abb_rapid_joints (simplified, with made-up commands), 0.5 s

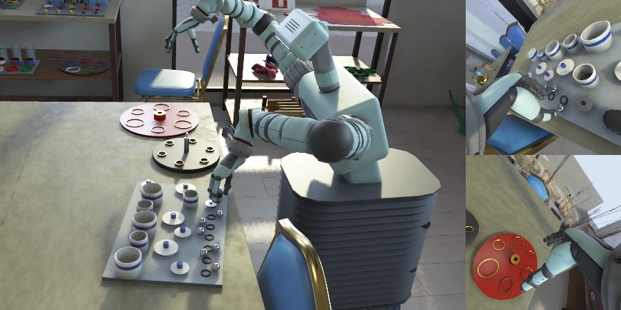R joints 145 100 -88 106 -115 99 -173, 556 -335 274, 0 0 -100, 100 0 0, 81, tips 13 -10 103, 18 89 104, 3 90 105. L joints 136 87 -106 138 109 -113 160, 495 271 78, 0 0 -100, -70 -71 0, 31, tips 13 -18 104, 18 -62 105, 4 -62 105. Torso joints 65. Base. Camera 675 1303 765, -17 -86 -48, -99 16 7
T_ROB_R: MoveAbsJ [144.5,100.4,-87.9,106.4,-114.8,98.9,-172.9], v10, fine, tool0;
T_ROB_R: g_MoveTo 80.6;
T_ROB_R: Set_thumb [12.6,-10.3,103.3];
T_ROB_R: Set_index [17.8,89.0,104.3];
T_ROB_R: Set_middle [3.4,89.6,105.3];
T_ROB_L: MoveAbsJ [136.2,87.1,-106.5,138.0,108.9,-112.7,159.6], v10, fine, tool0;
T_ROB_L: g_MoveTo 31.3;
T_ROB_L: Set_thumb [12.8,-17.8,104.2];
T_ROB_L: Set_index [17.7,-61.6,105.1];
T_ROB_L: Set_middle [3.6,-61.7,105.4];
Set_torso [64.9];
Set_base [0.0,0.0,0.0];

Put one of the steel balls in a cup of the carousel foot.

T_ROB_L: MoveAbsJ [130.5,85.4,-107.8,138.5,101.6,-109.6,161.8], v80, fine, tool0;
T_ROB_L: g_MoveTo 30.4;
T_ROB_L: Set_thumb [12.9,-18.7,104.3];
T_ROB_L: Set_index [17.7,-60.7,105.1];
T_ROB_L: Set_middle [3.6,-60.3,105.3];
